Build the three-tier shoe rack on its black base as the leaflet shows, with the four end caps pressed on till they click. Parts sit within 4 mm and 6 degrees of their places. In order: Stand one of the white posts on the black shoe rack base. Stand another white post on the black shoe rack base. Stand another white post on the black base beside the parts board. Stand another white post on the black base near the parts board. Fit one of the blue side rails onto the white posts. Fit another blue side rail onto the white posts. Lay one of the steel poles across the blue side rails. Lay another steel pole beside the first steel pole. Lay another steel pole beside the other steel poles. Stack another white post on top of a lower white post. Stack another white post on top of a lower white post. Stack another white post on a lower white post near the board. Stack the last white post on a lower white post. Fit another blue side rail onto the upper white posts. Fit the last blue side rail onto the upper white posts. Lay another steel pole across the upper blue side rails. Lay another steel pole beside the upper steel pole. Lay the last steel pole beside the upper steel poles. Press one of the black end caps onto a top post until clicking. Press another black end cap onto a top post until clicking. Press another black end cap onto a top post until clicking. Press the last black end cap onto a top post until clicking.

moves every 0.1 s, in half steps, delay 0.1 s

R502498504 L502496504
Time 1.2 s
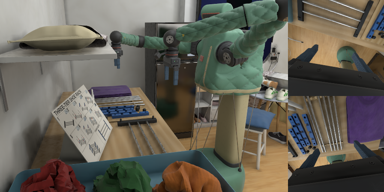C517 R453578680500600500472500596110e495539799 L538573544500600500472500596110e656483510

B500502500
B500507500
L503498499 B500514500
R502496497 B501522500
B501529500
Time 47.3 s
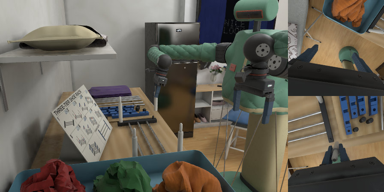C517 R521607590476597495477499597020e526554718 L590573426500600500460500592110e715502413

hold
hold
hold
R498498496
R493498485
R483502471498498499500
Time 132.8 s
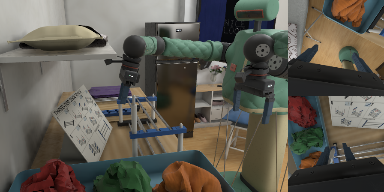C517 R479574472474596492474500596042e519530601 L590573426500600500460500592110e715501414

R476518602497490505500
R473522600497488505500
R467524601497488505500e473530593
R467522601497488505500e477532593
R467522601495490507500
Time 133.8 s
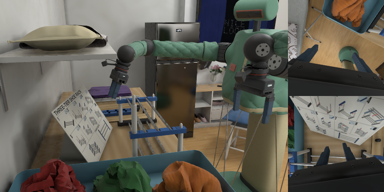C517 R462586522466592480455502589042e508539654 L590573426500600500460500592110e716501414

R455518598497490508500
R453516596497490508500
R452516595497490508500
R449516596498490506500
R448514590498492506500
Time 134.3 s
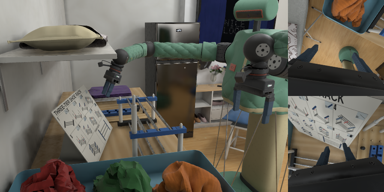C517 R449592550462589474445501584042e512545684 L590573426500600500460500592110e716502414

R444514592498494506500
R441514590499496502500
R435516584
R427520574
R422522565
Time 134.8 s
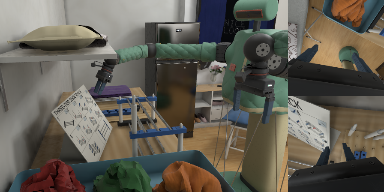C517 R433597571461588472442501582042e516548697 L590573426500600500460500592110e716502414

R424518550
R436516536
R454512524
R473506515
R490498508
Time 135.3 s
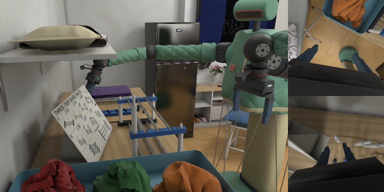C517 R416602582461588472442501582042e516552697 L590573426500600500460500592110e716502414

hold
R501496503
hold
R502498501
hold
hold
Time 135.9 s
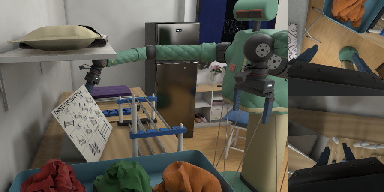C517 R415602582461588472443501582042e516552697 L590573426500600500460500592110e716502414

hold
R498506499
R492518494
R481534485501500503500
R471544478
R470546477
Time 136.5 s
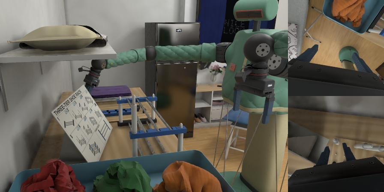C517 R413606580460587472443500582042e515554694 L590573426500600500460500592110e716502414

R475540483
R486534493
R497532501
R502526504
R502520504
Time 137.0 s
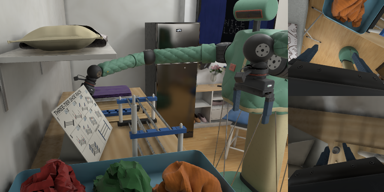C517 R407619576460587472443500582042e513560687 L590573426500600500460500592110e716502414

R502510501
hold
hold
R501496503500498500460
R501496503500498500460
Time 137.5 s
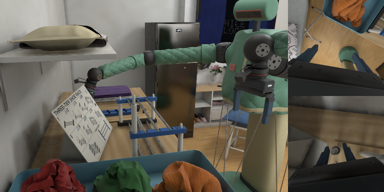C517 R407621576460587472442500582042e513561686 L590573426500600500460500592110e716502414

R502498504500500500460
R502498504500502500463
hold
hold
hold
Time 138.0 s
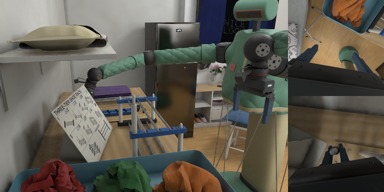C517 R407621576460587472443500582020e513561686 L590573426500600500460500592110e716502414

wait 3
R502486501
R502474501
R505458503e497484491
R511448505e498480496
R528442509e502476511
R549444510
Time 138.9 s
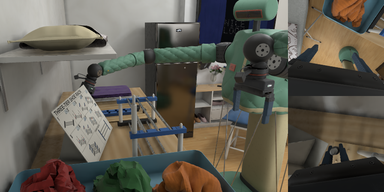C517 R409612576460587472443500582020e514556690 L590573426500600500460500592110e716502414

R571440503500502500500
R585446493498504499500
R593450481498508499500
R596456473501508498500
R597458465501508498500
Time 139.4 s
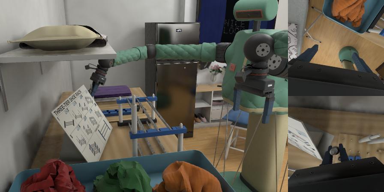C517 R430598574459587474446500584020e516548698 L590573426500600500460500592110e716502414

R593458457499508497500
R587458448499510497500
R581458442500510500500
R578460435500508500500
R577464434500508500500
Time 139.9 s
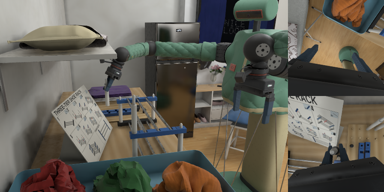C517 R453588560457587478454500589020e514542692 L590573426500600500460500592110e716502413

R576464436500508500500e484478435
R580464436500508500500e485476434
R582466437500508500500e487474430
R585466437500510500500e488478426
R583470438498510499500
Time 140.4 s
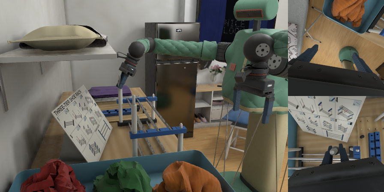C517 R472580543455587481460500592020e511536680 L590573426500600500460500592110e716501413

R586474438498508499500
R586482442500508500500
R587484441500508500500
R588490442500508500500
R588492442500508500500
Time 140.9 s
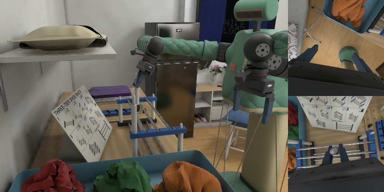C517 R495574526454587484468500595020e509531660 L590573426500600500460500592110e716502414

R590492440500508500500
R590494443500508500500
R591494441499508502500
R588492442499506502500
R591494441
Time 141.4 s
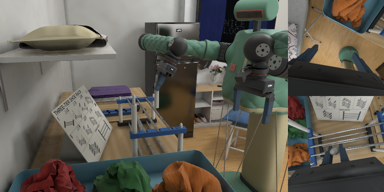C517 R518573509452587488475500597020e510527637 L590573426500600500460500592110e715501414

R591494441
R590494443498500499500
R590494443
R579494448
R565494458
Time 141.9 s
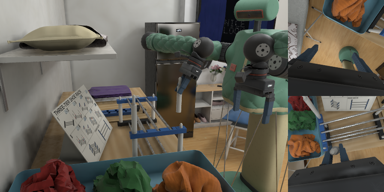C517 R543572492452587489477500597020e516525613 L590573426500600500460500592110e715501414

R545496473
R526496486
R513496495
hold
hold
